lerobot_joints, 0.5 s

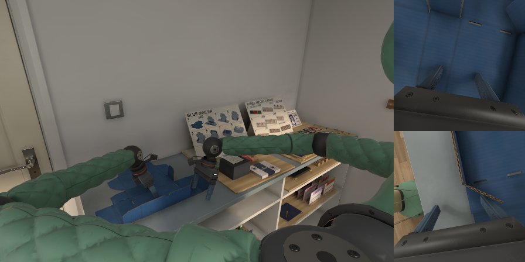R joints 74 28 -84 102 84 -76 -28, 720 67 29, -6 30 -95, 98 18 -1, 96. L joints 83 51 -95 94 98 -64 -41, 837 258 17, 6 -34 -94, -98 -17 0, 75. Torso joints 659. Base. Camera 5 413 604, 85 -39 -34, -42 -91 -1
{"right_j1.pos": 73.9, "right_j2.pos": 27.9, "right_j3.pos": -83.5, "right_j4.pos": 102.4, "right_j5.pos": 84.0, "right_j6.pos": -76.1, "right_j7.pos": -27.6, "right_grip.pos": 87, "left_j1.pos": 83.0, "left_j2.pos": 51.1, "left_j3.pos": -95.1, "left_j4.pos": 94.0, "left_j5.pos": 97.7, "left_j6.pos": -63.6, "left_j7.pos": -40.7, "left_grip.pos": 68, "t1.pos": 658.9, "forward.pos": 0.0, "left.pos": 0.0, "turn_left.pos": 0.0}

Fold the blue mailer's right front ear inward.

{"right_j1.pos": 79.6, "right_j2.pos": 15.7, "right_j3.pos": -89.6, "right_j4.pos": 95.3, "right_j5.pos": 79.5, "right_j6.pos": -87.9, "right_j7.pos": -20.2, "right_grip.pos": 46, "left_j1.pos": 82.5, "left_j2.pos": 50.9, "left_j3.pos": -95.5, "left_j4.pos": 93.9, "left_j5.pos": 97.1, "left_j6.pos": -63.0, "left_j7.pos": -40.5, "left_grip.pos": 68, "t1.pos": 657.8, "forward.pos": 0.0, "left.pos": -0.1, "turn_left.pos": -0.1}
